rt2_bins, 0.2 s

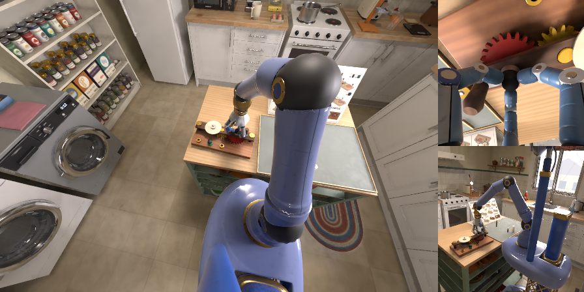R 460 149 89, 0 0 -100, 83 56 0, 22, tips 0 -19 131, 16 8 132, -17 9 132. Base. Camera 5 163 712, 49 9 -87, 18 -98 0

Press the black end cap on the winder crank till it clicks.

0 128 128 128 128 128 128 207 128 127 128 129 129 128 128 128 128 128 128 128
